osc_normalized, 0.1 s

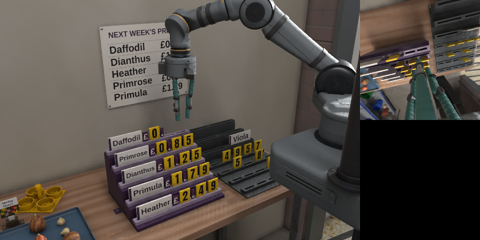R 541 184 245, 1 1 -100, 51 -86 0, 30. Base. Camera -351 717 623, 80 -48 -36, -52 -86 -2

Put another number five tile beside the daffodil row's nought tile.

[-0.050, -0.128, -0.045, 0.000, 0.000, 0.000, 0.53, 0.000, 0.000, 0.000]
